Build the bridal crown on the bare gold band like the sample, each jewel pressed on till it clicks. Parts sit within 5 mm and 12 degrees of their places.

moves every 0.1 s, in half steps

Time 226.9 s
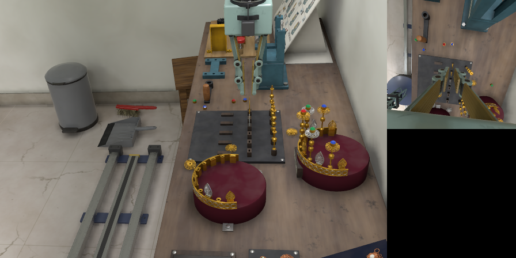C535 R529651523499600498599501489018e467479474

R506518510
hold
hold
hold
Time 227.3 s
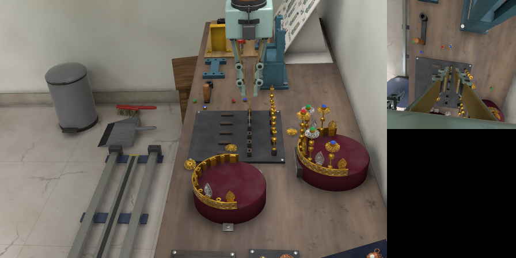C535 R529653524500600500599500489018e468481474

hold
R500516500
R500534500
R500550500
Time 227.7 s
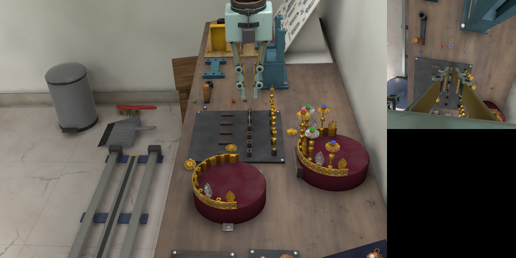C535 R530656524500600500599500489018e469483475

R500550500
R500540500
R500526500
hold
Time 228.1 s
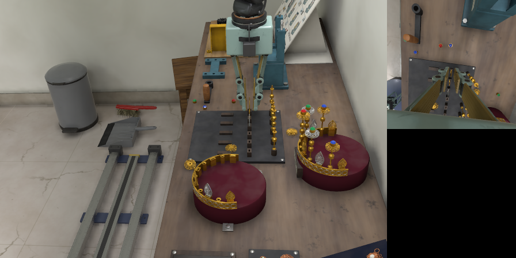C535 R530665524500600500599500489018e471489477

R500504500
hold
R500500500500500500482
hold
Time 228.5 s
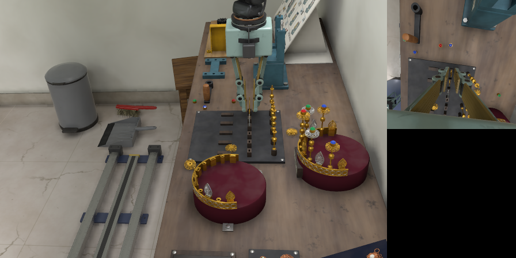C535 R529665524500600500599500489018e471489477

hold
hold
hold
hold
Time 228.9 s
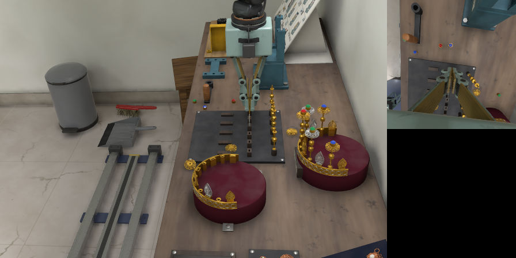C535 R529665524500600500599500489001e471489477

R500498500
R500486500
R499470498
R496448493500502500500
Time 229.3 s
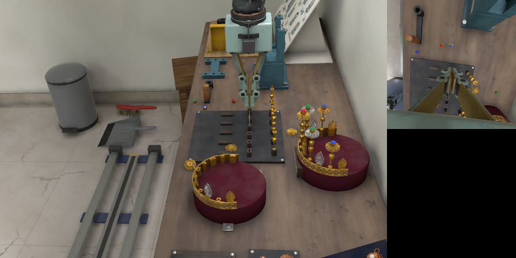C535 R529661524501600500599499489000e470487476

R489434481
R477432455499504503500
R467440434499508503500
R458454418499512503500
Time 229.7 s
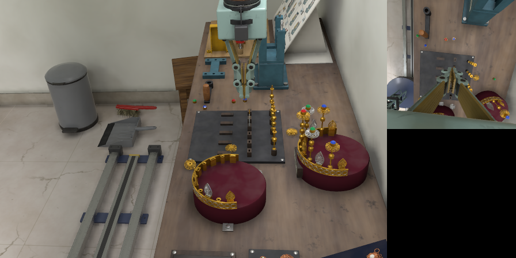C535 R524647513501600502599499485000e465472469

R453464409497512504500
R453476405497512504500
R453482405497514504500
R452486403497516502500
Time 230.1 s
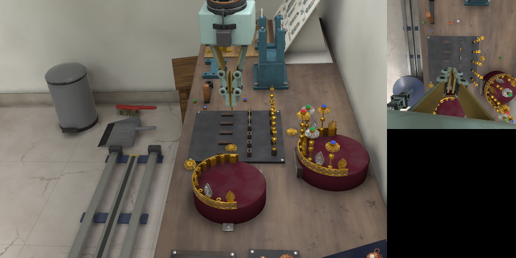C535 R514642493502600502597499475000e461459457

R453492405495516503500
R453498405496514505500
R452500403496514505500
R452504403497514502500
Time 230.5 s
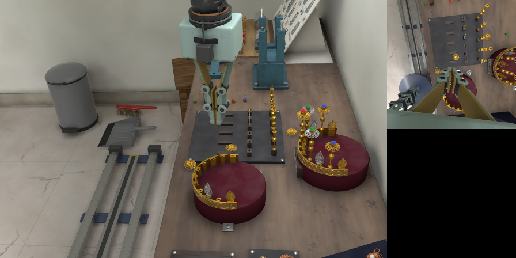C535 R504641472501600502593500464000e459451447

R451508406497512502500
R454514411497510502500
R459518420497508504500
R468524435
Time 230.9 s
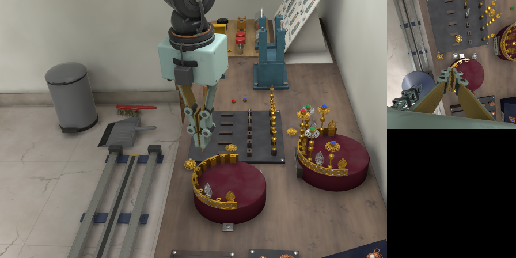C535 R494644454501600502591500458000e460447437

R476526454497502502500
R485524474
R493518488
R500510496
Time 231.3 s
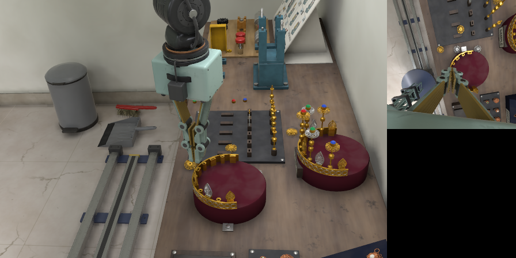C535 R492649449500600501590500457000e464450436

hold
hold
hold
R500508500
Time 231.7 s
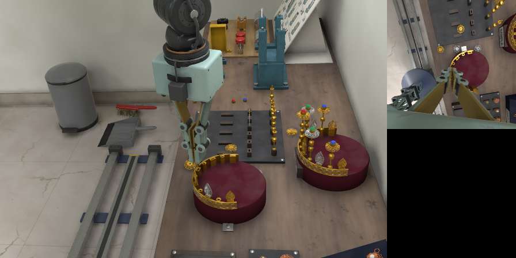C535 R492649449500600500591500458000e464450436

R500518500
R500522500
R500522500
R500518500
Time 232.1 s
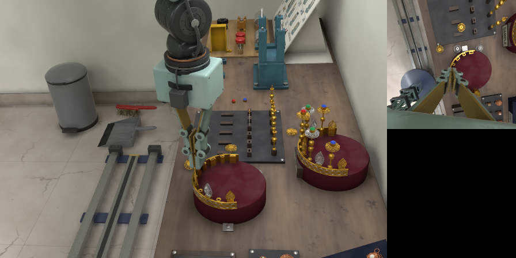C535 R492654449500600500591500457000e467454437

R501516502
R500510500
hold
hold
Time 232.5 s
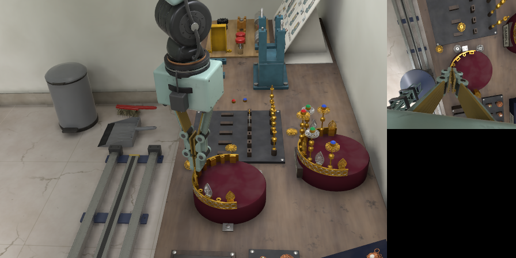C535 R492655449500600500591500457000e468455438

R500504500500500500512
hold
hold
hold
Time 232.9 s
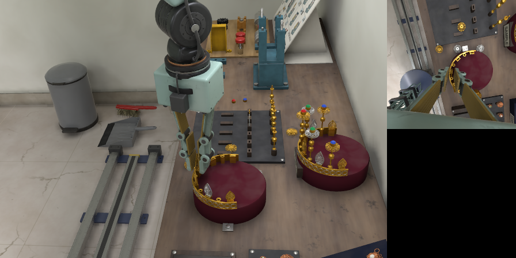C535 R492655449500600500591500457018e469455438

R500492500
R500478500
R500464500
R500456500
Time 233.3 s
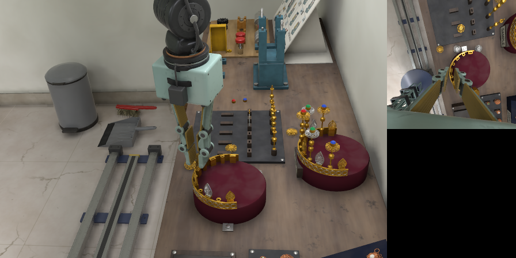C535 R492650449501600500591499457018e466452437

R504452507
R511452519
R526462543499496503500
R544478569499490503500
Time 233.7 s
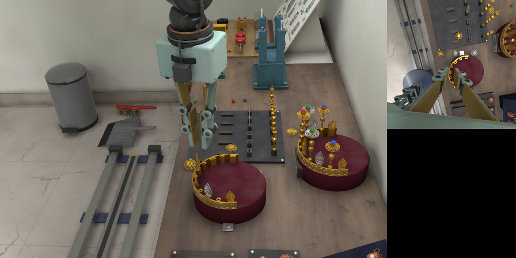C535 R496641455500600500591500459018e459445436

R557492589500486500500
R560502595500484500500
R560510595502482499500
R560516595502480499500
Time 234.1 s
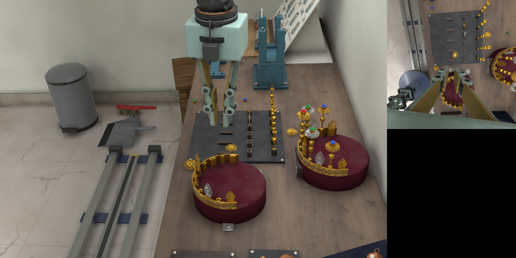C535 R508641475499600499596501471018e460452446

R559520593503480498500
R559526593503480498500
R556530588503482496500
R552534583504486495500
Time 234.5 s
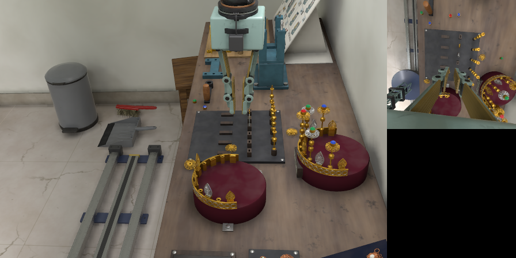C535 R521646494499600498599501484018e465463457

R545538571504490495500
R535540554505492497500
R522536536
R510528517
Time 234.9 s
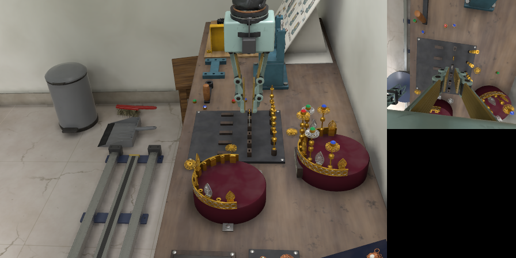C535 R527654505499600499599501489018e470474464

R504516507
hold
R500502500
R500502500
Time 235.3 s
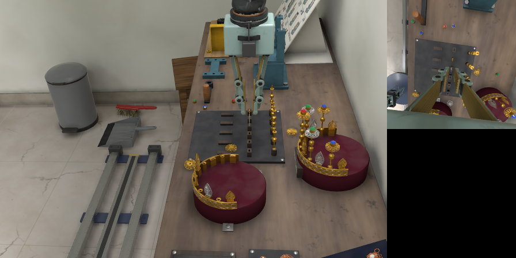C535 R527655505500600500599500489018e471475465

hold
hold
R500512500
R500526500
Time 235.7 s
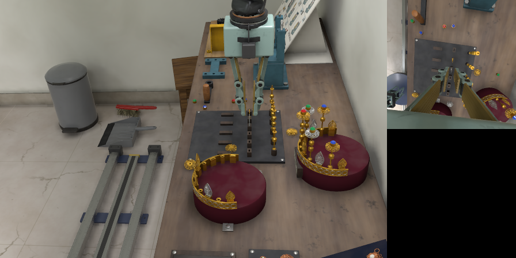C535 R527657505500600501599500489018e471476465

R500538500
R500540500
R500532500499500498500
R500522500499500498482
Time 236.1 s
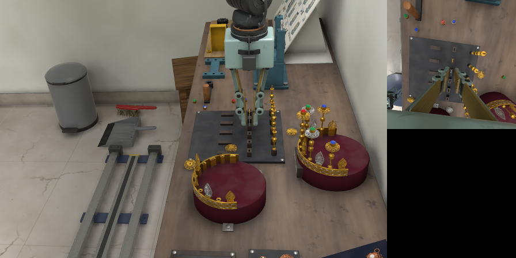C535 R527665505500600500599500489018e474482467

hold
hold
hold
R500498500
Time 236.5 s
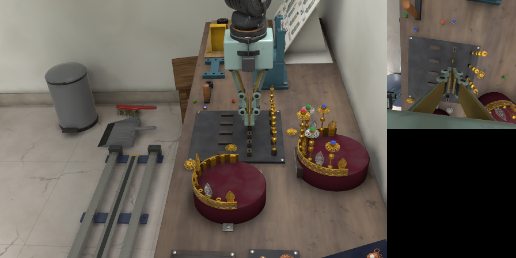C535 R527665505500600500599500489001e474482468

R500486500
R499470498
R493452488500504500500
R484444472501512502500
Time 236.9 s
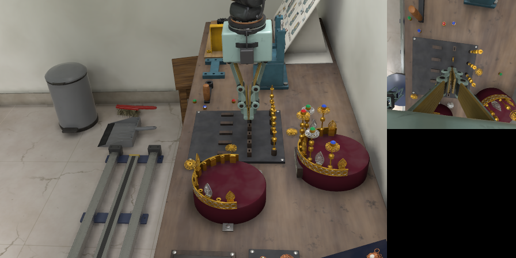C535 R526658504501600500599499487000e471477466

R471446448499530503500
R458456425499546503500
R450468411499560503500
R448474408497566504500
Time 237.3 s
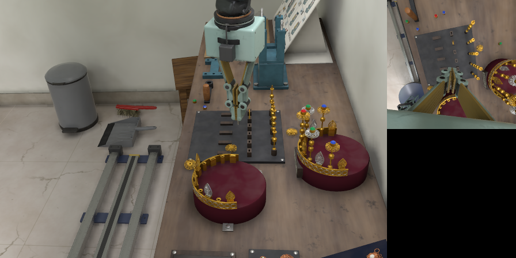C535 R517649487501600502588500452000e467464456

R448482408497568504500
R448488408496568505500
R449494409497560504500
R453498416497550504500
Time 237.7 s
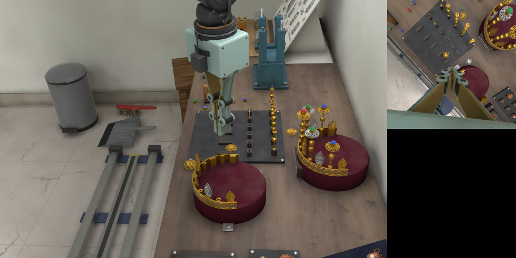C535 R506646468501600502556501417000e464454445

R460504433497534504500
R471508448495520503500
R481512467497508502500
R490514483
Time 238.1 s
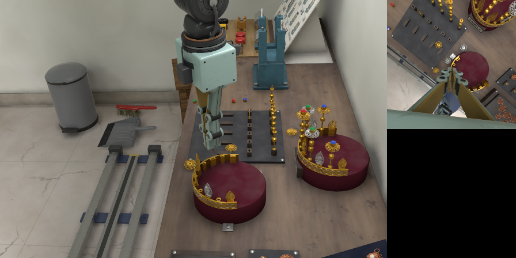C535 R501648458501600501545501411000e464452440

hold
R500504500498500501500
hold
hold
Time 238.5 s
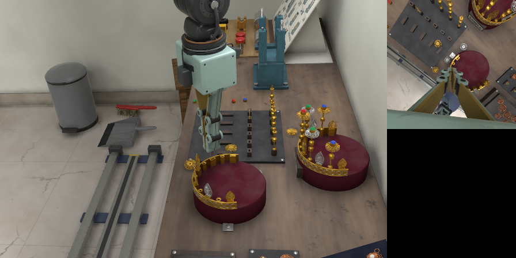C535 R500649458500600500545500411000e465453440

R500506500
R500512500
R500518500
R500516500
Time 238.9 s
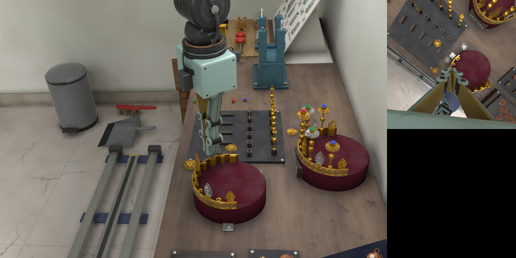C535 R500651458500600500545500411000e467455441

R500516500
R500516500
R500514500
R500510500
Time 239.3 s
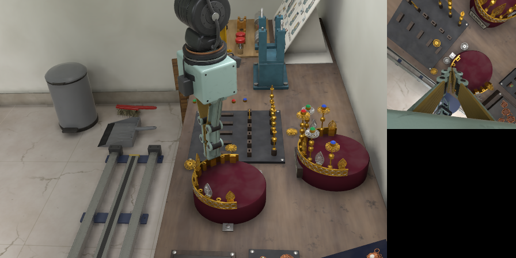C535 R500655458500600500545500411001e469457442

R500506500
hold
hold
R500504500500500500512
hold
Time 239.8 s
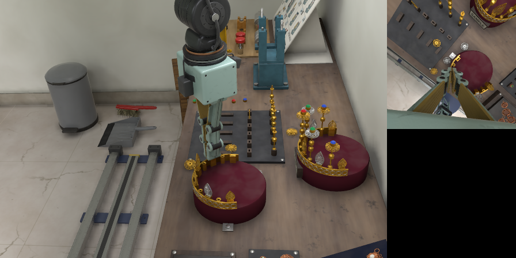C535 R500655458500600500545500411000e469458442

hold
hold
hold
hold
R500492500
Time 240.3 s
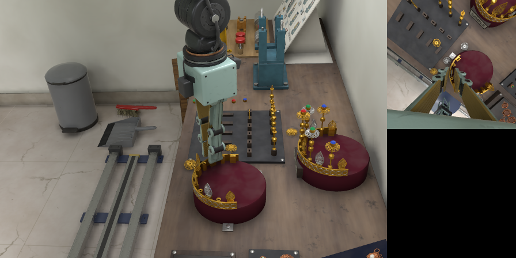C535 R500655458500600500545500411018e469458442

R500478500
R500462500
R501452502
R510454522500494500500
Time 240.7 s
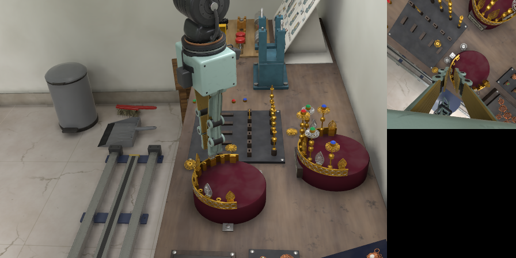C535 R500648458500600500545500411018e465452440

R528462553500482500500
R541478580498468501500
R548494597498456501500
R549506603500446500500
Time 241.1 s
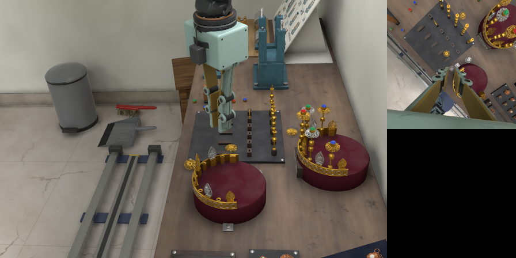C535 R508642473500600499563500422018e462453446

R552514604502438499500
R551518602502436499500
R551524602503438498500
R549530599503442498500
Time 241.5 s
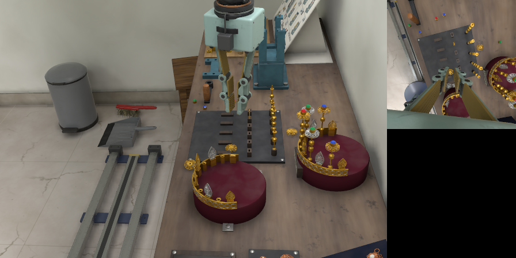C535 R519646495499600498591500459018e465464459

R546536594505450497500
R539540581505462497500
R532542560505474497500
R520538539505486497500
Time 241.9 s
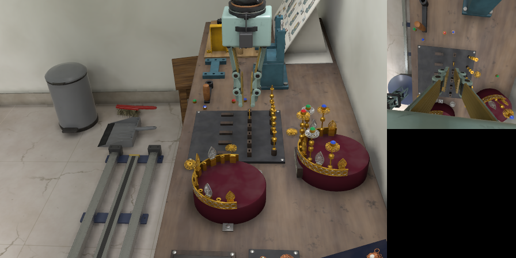C535 R527654512498600498599501487018e469477469

R510530522
R504518507
R503508501
hold
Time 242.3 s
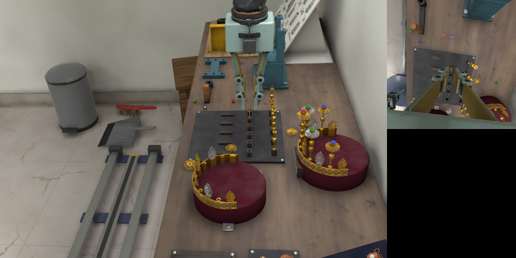C535 R528658515499600500599501489018e470481471

hold
hold
R500518500
R498534501
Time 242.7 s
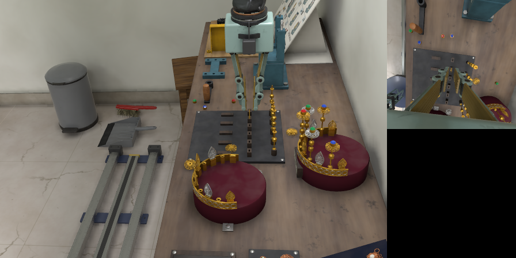C535 R528659515500600500599500489018e471481471

R500538500
R499526498499500498482
R499514498
hold
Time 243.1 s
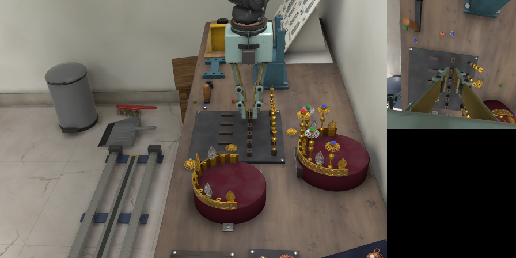C535 R528665515500600500599500489012e472485472

hold
R500496500
R500486500
R499470498
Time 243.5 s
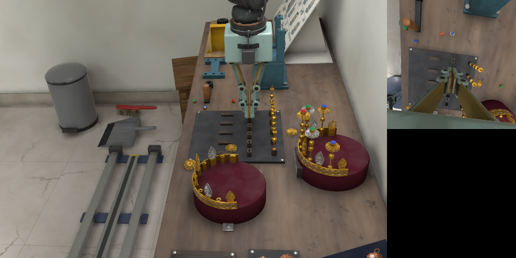C535 R528664515500600500599500489000e472485472

R496454489500506500500
R492448474500516500500
R489450451501536502500
R481458430499556503500
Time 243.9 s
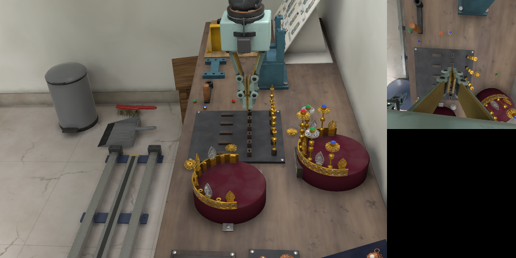C535 R527654509501600501597499476000e469475467

R478470425499568503500
R479478429499570503500
R481486433497570504500
R482488436497570504500
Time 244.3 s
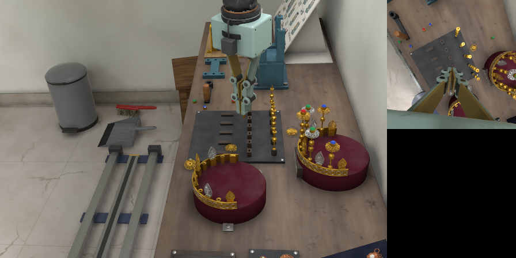C535 R522649494501600501572500431000e467465457

R482490436497570504500
R482492436497568502500
R482494435498568501500
R481494433498568501500
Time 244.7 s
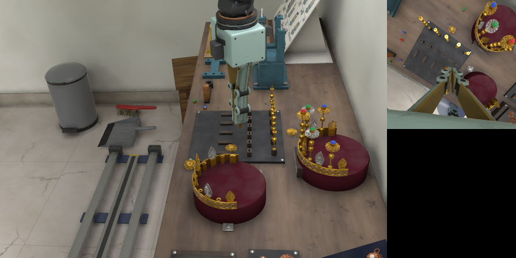C535 R518647480501600501528501404000e467460449

R479496427498566501500
R478500425499560503500
R480504431498544501500
R485506444497526502500
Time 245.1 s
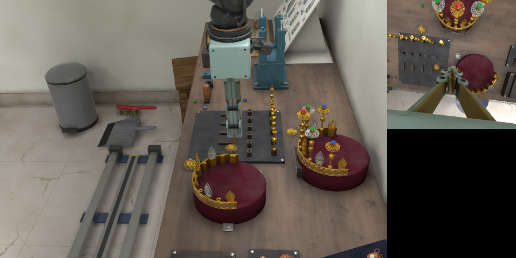C535 R514647464501600502485502401000e467455440

R490512466
R496514484497502502500
hold
R499502498
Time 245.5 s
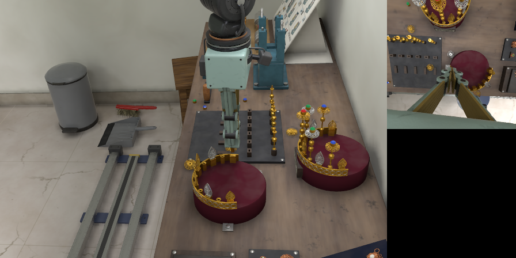C535 R513649459500600500480500402000e469456439

hold
hold
R501508502
R501514502
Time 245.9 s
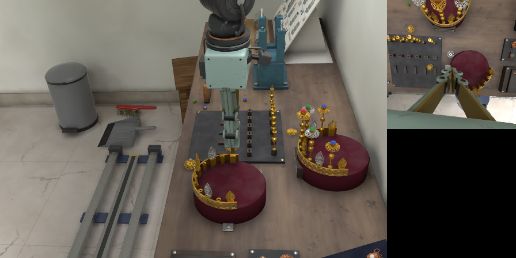C535 R512649459500600500481500402000e469457439

R503518501
R500514500
R500516500
R500518500
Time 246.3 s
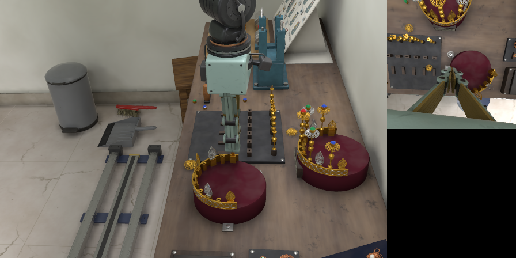C535 R513653460500600500481500402000e471459440

R500516500
R500510500
R500504500
hold
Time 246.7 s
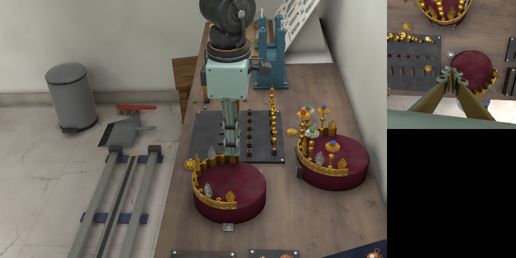C535 R513655459500600500481500402000e473461441

hold
R500502500500500500512
hold
hold
hold
